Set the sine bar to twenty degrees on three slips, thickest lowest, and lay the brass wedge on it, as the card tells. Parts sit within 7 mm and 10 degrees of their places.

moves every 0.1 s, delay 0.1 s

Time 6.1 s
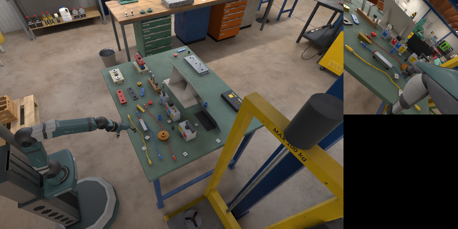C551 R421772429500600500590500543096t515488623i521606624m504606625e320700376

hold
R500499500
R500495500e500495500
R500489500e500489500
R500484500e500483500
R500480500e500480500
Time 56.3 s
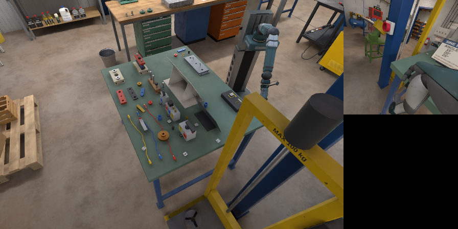C551 R699798520530592475440497420025t517519607i516575608m506544574e710698628

hold
hold
hold
B499500501
R500500500 B497500503
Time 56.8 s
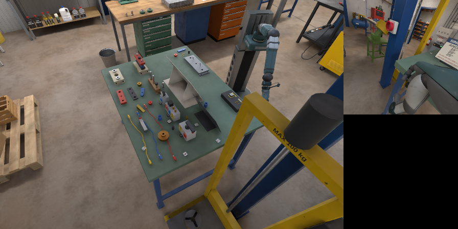C551 R702801520530592475441497419025t517519607i516575608m506544574e711701627

B493500506
B488500510
B484500513
B481500516
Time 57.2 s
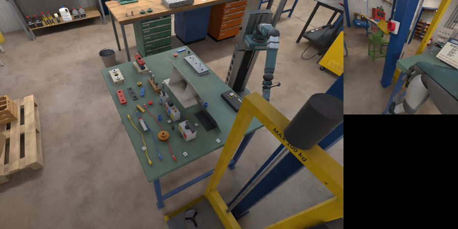C551 R705801522531592476443497418025t517519607i516575608m506544574e713701629

B477500519
B473499523
R501499501 B469499526
B465499528
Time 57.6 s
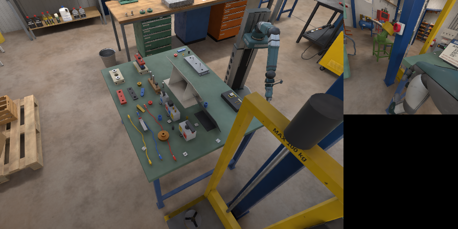C551 R715801530532592477447497415025t517519607i516575608m506544574e717701638

B462499530
B459499534
B455499537
R501500500 B451498539
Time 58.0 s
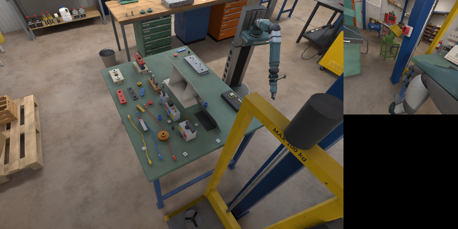C551 R730801546534592480455497411025t517519607i516575608m506544574e723700653

B449498543
B446498544
B443498546
B440497549
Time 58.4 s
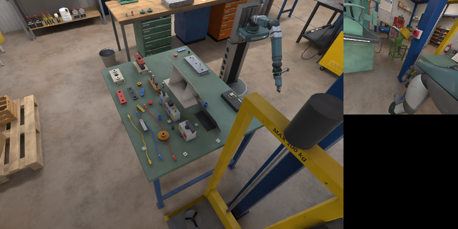C551 R749801569536592485466497406025t517519607i516575608m506544574e728701675

B438497552
B435497553
B433496554
B431496556
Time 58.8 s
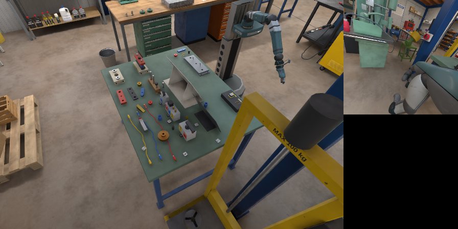C551 R768801601538592490481497402025t517519607i516575608m506544574e732701702

B429496557
R500500500 B427496557
B426496560
B425495561
